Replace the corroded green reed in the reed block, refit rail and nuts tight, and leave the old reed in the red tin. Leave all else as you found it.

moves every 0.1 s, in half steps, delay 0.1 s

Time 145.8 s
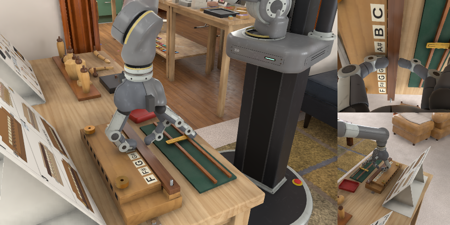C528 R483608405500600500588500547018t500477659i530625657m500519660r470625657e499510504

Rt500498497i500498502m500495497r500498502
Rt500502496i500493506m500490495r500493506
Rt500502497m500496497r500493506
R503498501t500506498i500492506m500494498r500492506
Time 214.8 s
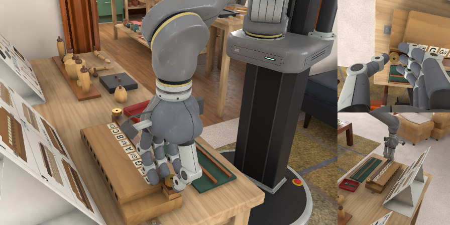C528 R501601370500600500443500582023t500477676i530518677m500523679r470518677e557494450

R502502503498438501500t500497500i500503500m500503500r500504500
R503500505500414500500t500496500i500505500m500504500r500505500
R503500505500400500500t500496500i500505501m500503500r500505501
R502500503500396500500i500504501m500500499
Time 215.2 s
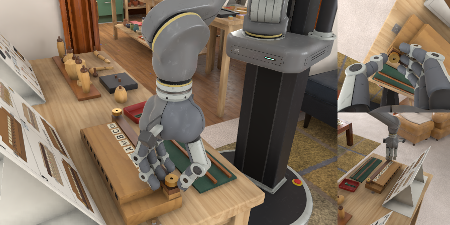C528 R501601370500600500409500542030t500473676i530522677m500527679r470522677e554493451

R502500503500394500500i500503500r500503500
R503502505500394500500i500502500r500502500
R503500505500394500500t500500499
R503500505500396500500
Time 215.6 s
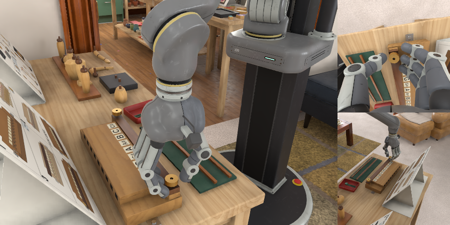C528 R501601370500600500407500462032t500471676i530525678m500526678r470525678e549492454

R502502503500398500500
R502502503500398500500
R502500503500400500500
R502500503500400500500
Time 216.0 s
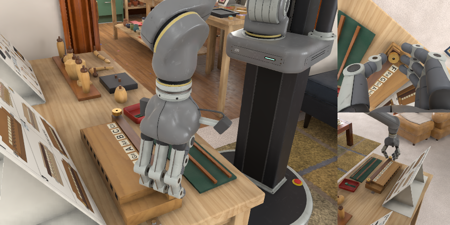C528 R501601370500600500462500407031t500472676i530525678m500526678r470526678e544492457

R502502503500400500500
R500502504500400500500
R502500503498398501500
R502500503498398501500
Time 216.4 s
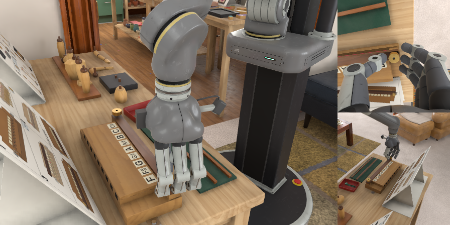C528 R501601370500600500538500408031t500472676i530525678m500526678r470526678e539493459

R502500503500400500500
R504500502500400500500
R504502502500400500500
R504502502500400500500e462562488
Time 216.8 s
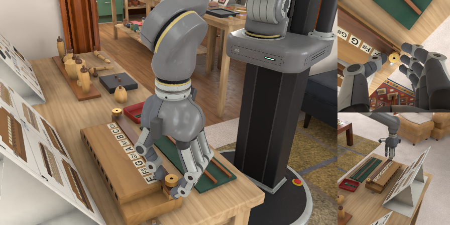C528 R501601370500600500592500462031t500472676i530525678m500526678r470526678e535494461

R502502503500398500500e449570496
R500500504500400500500e442578500
R502500503500400500500e441586503
R502502503500406500500e447592497
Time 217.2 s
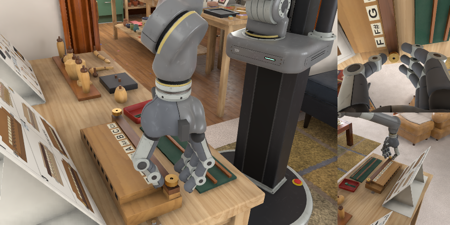C528 R501601370500600500592500539031t500472676i530525678m500526678r470526678e526500466

R501502502498440501500
R504500502498478501500
Re503540470
hold
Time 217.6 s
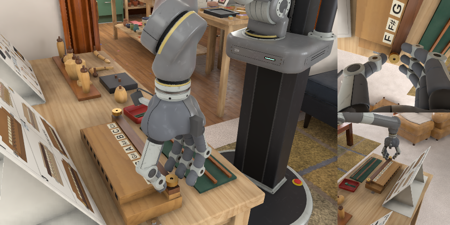C528 R501601370500600500572500570031t500472676i530525678m500526678r470526678e518506469

hold
R502502503500504500500t500503500i500497500m500497500r500497500
R502502503t500504500i500496500m500495500r500496500
R500502504500504500500t500504500i500495500r500496500
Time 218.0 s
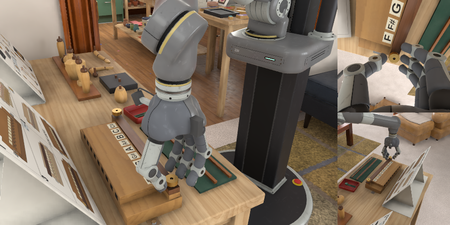C528 R501601370500600500573500568029t500473676i530524678m500525678r470524678e518507469

R502500503500506500500t500504500i500496500m500501500r500496500
R502500503500510500500t500501500i500501500m500499500r500501500
R502502503500516500500t500504498i500499499m500497499r500499499
R502500503500536500500t500509497i500497499m500494499r500497499
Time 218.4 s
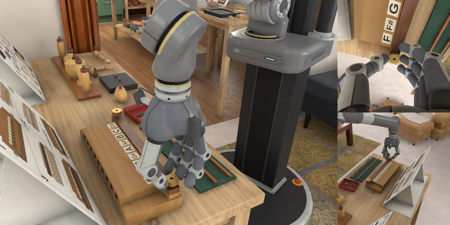C528 R501602370500600500577500564025t500476676i530521678m500524678r470522678e518507469

R502500503498560501500t500511496i500495498m500493498r500495498
R505500504498580501500m500492498e525512464
R505500504500594500500t500510497i500496499m500490497r500496499e546498452
R507500503500602500500t500509497e558494444
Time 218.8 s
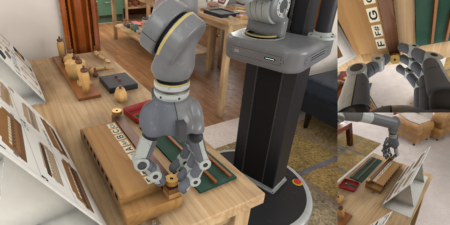C528 R500602371500600500598500518021t500479674i530517676m500524678r470517676e520505468

R507500503500604500500e561498442
R505498501498604501500i500498500m500489497r500498500e558508444
R505498501498602501500
R505498501500600500500
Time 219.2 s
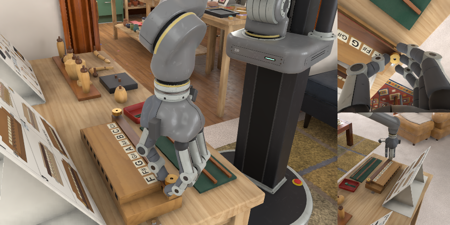C528 R501602371500600500581500442021t500479675i530514676m500524678r470515676e534495462

R503500501500600500500t500510496
R503500501501600502500m500489497
R503500501500600500500
R503500501498600501500
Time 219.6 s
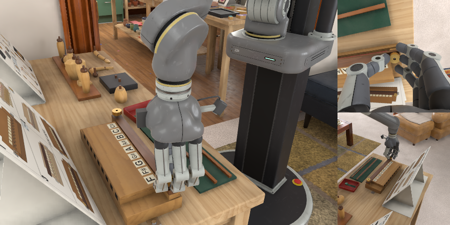C528 R501602371500600500526500404021t500479675i530513676m500523678r470514676e539493460

R501500502498602501500
R501500502500602500500
R500500500500600500500
R501500502501600502500
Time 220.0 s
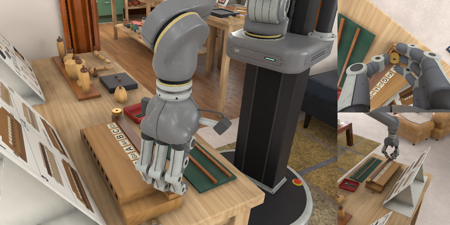C528 R501602371501600500442500419021t500479675i530513676m500523678r470514676e544492457

R499500503501604502500t500511496
R499500503500606500500
R499500503500606500500
R499500503500606500500
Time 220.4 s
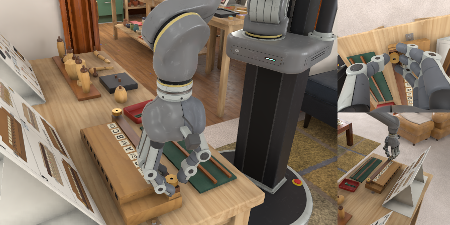C528 R501602370500600500401500486021t500479675i530513676m500523678r470514676e549492454

R500500504500604500500
R499500505501606502500
R499502505501606502500
R500502504500588500500m500489496
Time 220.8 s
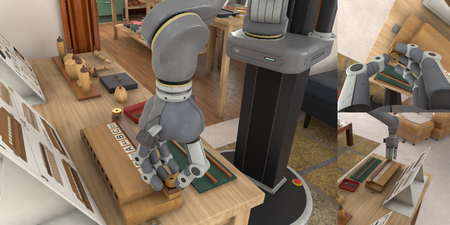C528 R501602370500600500422500563021t500479675i530513676m500523679r470514676e555493451

R501500506500546500500t500511497
Rt500510497m500488496
Rr500499500
Rt500509497
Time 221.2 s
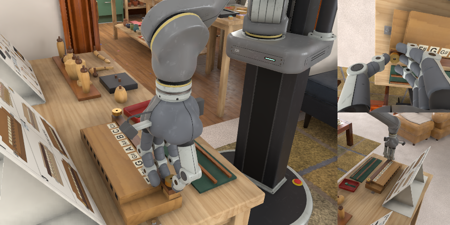C528 R501602370500600500445500583021t500479675i530513676m500523679r470513676e557494450

Rt500506498m500493498r500500501
R501502506500496500500t500501500m500499500r500501500
R501502506500482500500t500499500i500501500m500501500r500502500
R501500506501452502500t500498500i500503500m500502500r500503500
R501502506501424502500t500497500i500505500m500504500r500504500
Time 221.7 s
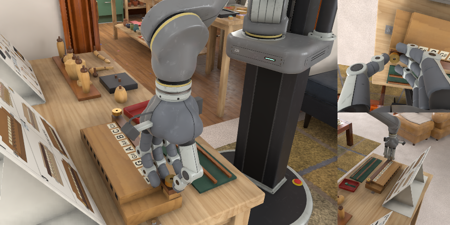C528 R501601370500600500436500576024t500477676i530514676m500524679r470514676e557493450

R503502505500406500500t500497499i500505500m500504500r500505500
R503500505500396500500t500497499m500502500
R503500505500394500500
R503502505500394500500t500499500
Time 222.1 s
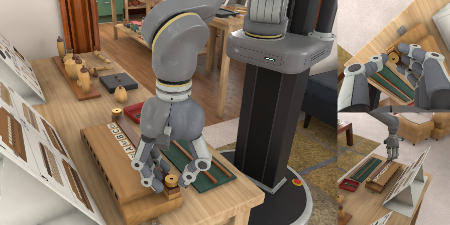C528 R501601370500600500401500513031t500474675i530519676m500528679r470519676e552492452

R502502503500394500500i500503501m500499500r500502501
R502500503500394500500i500505501m500499499r500504501
R503500505500396500500t500499501i500505502r500505502
R503502505500400500500i500504501m500499499
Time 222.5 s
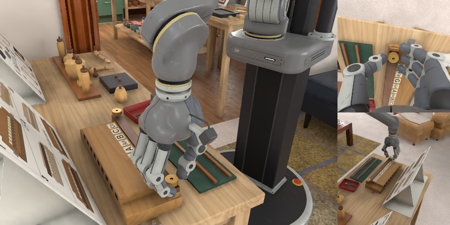C528 R501602370500600500423500436031t500473675i530522677m500527678r470522677e547492455

R502502503500400500500i500503501r500503501
R502500503500398500500
R502500503500400500500
R502500503500400500500
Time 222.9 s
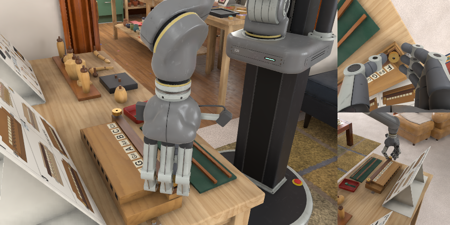C528 R501602370500600500491500400031t500472676i530525678m500526678r470525678e542493458

R502502503500400500500
R502500503500400500500
R502500503500398500500
R502500503500398500500
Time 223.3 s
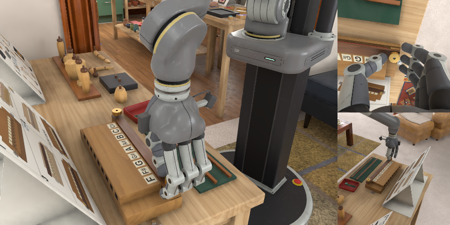C528 R501601370500600500563500423031t500472676i530526678m500526678r470526678e538494460

R502502503500400500500
R504502502498400501500e467554487
R504500502498400501500e455560492
R502500503500400500500e445572498
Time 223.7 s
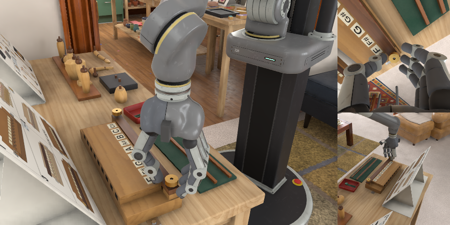C528 R501602370500600500600500490031t500472676i530526678m500526678r470526678e533496462

R502502503500400500500e439584499
R502502503500400500500e442592497
R502500503500420500500e460584491
R502500503500460500500
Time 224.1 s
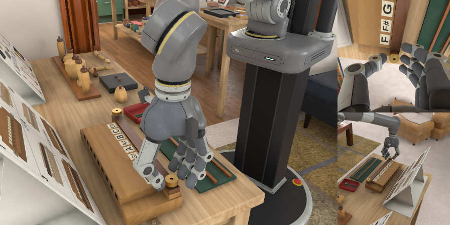C528 R501602370500600500579500562031t500472676i530526678m500526678r470526678e520504468

hold
R505500501
hold
R504500502498502501500t500505500i500496500m500496500r500495500
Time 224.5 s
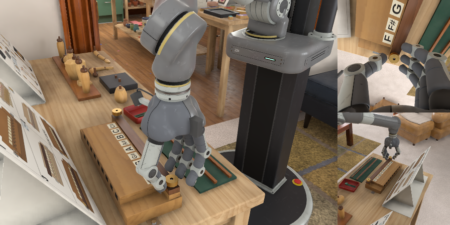C528 R501602370500600501572500569031t500472676i530526678m500526678r470526678e518507469

R505500501498504501500
R505500501t500505500i500495500m500496500r500495500
R505500501500504500500t500501500i500501500m500501500r500499500
R504500502500508500500t500504498i500499499m500498499r500499499
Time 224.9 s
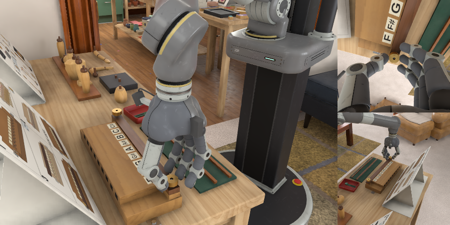C528 R501602370500600500574500568024t500476676i530521678m500524678r470521678e518507469

R504500502500510500500t500509496i500497498m500495498r500496498
R504500502500522500500t500513495i500494498m500493498r500495498
R505500504499546498500t500511496
R505498504497568499500m500493498r500497499
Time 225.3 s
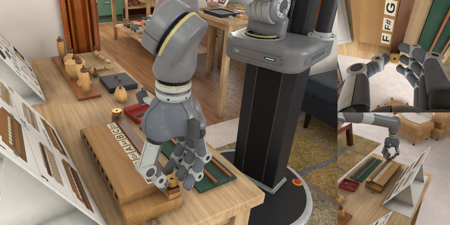C528 R501602370500600500583500556021t500479675i530518676m500524678r470517676e518507469

R506498506500588500500t500510497i500498500m500492498e532508460
R508500505500600500500r500498500e552492447
R508498502500604500500e562492444
R508498505500604500500t500511496i500499500e563500441
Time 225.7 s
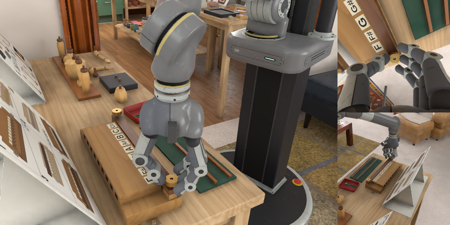C528 R500602370500600500600500490021t500479675i530516676m500523678r470515676e524501466

R508498502500604500500m500491498r500499500e550514447
R507498500498602501500i500499500
R507498500498600501500
R507498500500602500500
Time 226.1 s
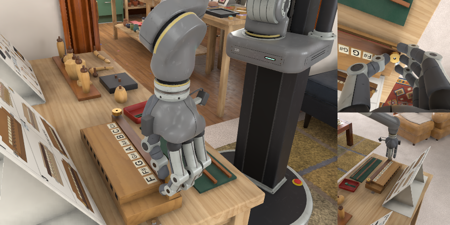C528 R500602371500600500563500422021t500479675i530515676m500524678r470514676e536494461

R509500499500602500500t500511496i500499500m500490497r500499500
R509500499500602500500
R506498499500602500500
R506498499500602500500
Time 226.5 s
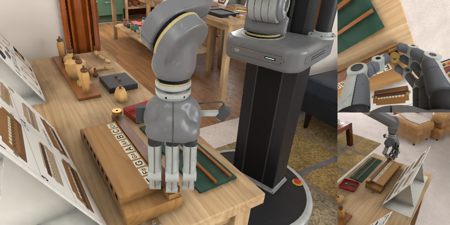C528 R501602371500600500489500401021t500479675i530514676m500523678r470513676e541493459

R506498499498600501500
R503500498498602501500t500510497i500501501m500491498r500501501
R503500498500604500500t500509497r500501500
R503500498500604500500i500501500r500501500
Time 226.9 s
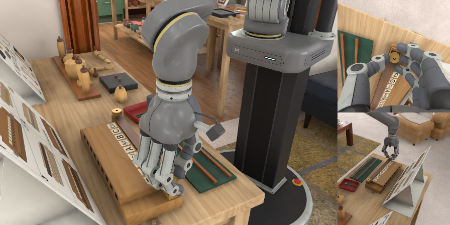C528 R501602371501600500422500437021t500479675i530515676m500523678r470514676e546492456

R503500498501606502500t500508498i500501500m500492498r500501500
R502500499501606502500t500507498i500502500m500493498r500502501
R503500501498606501500
R503500501498608501500t500505498m500494498
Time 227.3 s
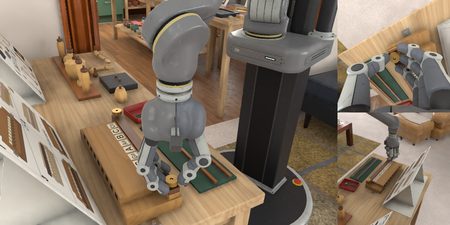C528 R501602370500600500401500513021t500479676i530516677m500523678r470515677e551493453

R501500502500606500500i500501500r500502500
R501500502500604500500t500504499
R501500502501574502500
R502500503501528502500t500507498i500499500m500492498r500499500
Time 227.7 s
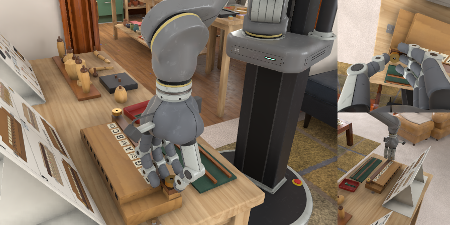C528 R501602370501600500440500580022t500479676i530517677m500524678r470517677e556493450

Rt500508497m500492497r500498500
R502500503498500501500
Rt500507498
Rt500506498m500492498
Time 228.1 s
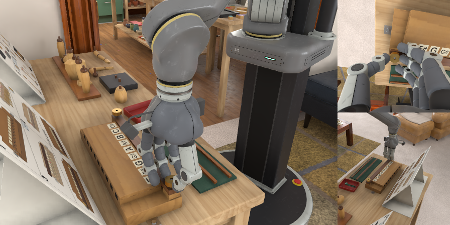C528 R501602370500600500445500583021t500479676i530516677m500524678r470515677e558493449

Rt500505498r500501500
Ri500501500m500493498
Rt500503499m500495499
R502500503500496500500t500501500i500500501m500499500r500499500
R502500503500484500500t500499500i500501500m500501500r500501500
R502500503500456500500t500498500i500502500m500502500r500502500
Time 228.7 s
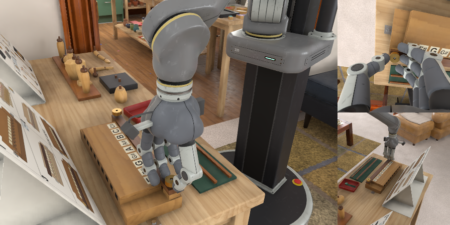C528 R501602370500600500442500582023t500478676i530517677m500525679r470515677e558493450

R502500503500426500500t500497500i500504500m500504500r500504500
R502500503500406500500t500495499i500505500m500504499r500507500
R503500505498398501500t500495500i500506501m500502500r500507501
R503500505498396501500m500499500r500506501
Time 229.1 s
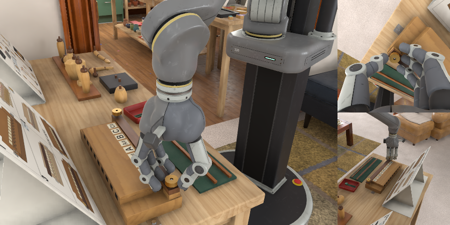C528 R501602370500600500406500535031t500475676i530521677m500529678r470521677e554493451

R503500505501394502500i500503501m500497500
R502502503501394502500i500502500
R502502503500394500500
R501500506500396500500i500501500r500501500
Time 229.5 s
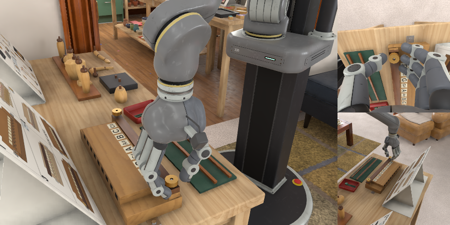C528 R501602370500600500411500455031t500472676i530525678m500526678r470525678e549492454

R502500503500400500500
R504502502500400500500
R502502503500400500500e457552491
R501500506500398500500
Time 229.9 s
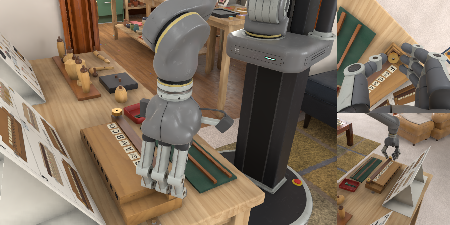C528 R501602370500600500469500405031t500472676i530526678m500526678r470526678e544492457

R500500504500398500500
R504502502500400500500
R504502502500400500500
R502500503501400502500
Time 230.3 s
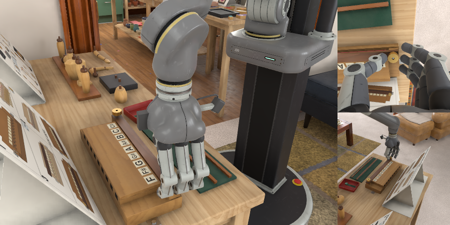C528 R501602370500600500545500411031t500472676i530526678m500526678r470526678e538493460

R502500503500400500500
R504500502500400500500
R502502503498398501500
R502500503498398501500e462558490
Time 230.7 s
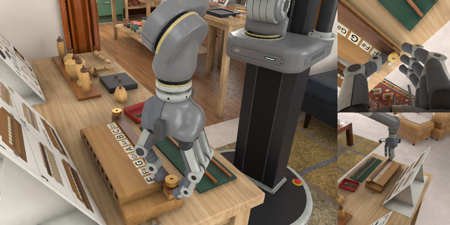C528 R501602370500600500591500460031t500472676i530526678m500526678r470526678e535495461

R504500502500400500500e444574496
R502502503500400500500e436586499
R500502504500400500500e441592498
R502502503500418500500e457586491
